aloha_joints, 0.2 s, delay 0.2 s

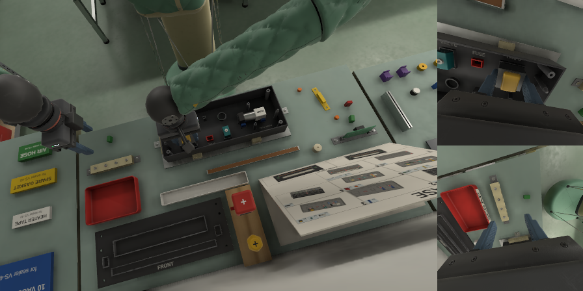R joints 94 44 -90 107 -87 92 -40, 753 -163 149, 0 0 -100, -97 -23 0, 60. L joints 104 35 -114 110 95 -71 85, 721 88 41, 0 0 -100, 23 -97 0, 50. Torso joints 568. Camera 975 241 665, -34 -7 -94, 1 100 -8
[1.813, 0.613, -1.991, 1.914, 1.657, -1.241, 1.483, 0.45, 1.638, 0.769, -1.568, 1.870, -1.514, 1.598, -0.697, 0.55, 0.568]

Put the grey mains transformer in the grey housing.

[1.802, 0.612, -1.995, 1.913, 1.644, -1.234, 1.485, 0.36, 1.638, 0.769, -1.568, 1.870, -1.514, 1.598, -0.697, 0.55, 0.569]
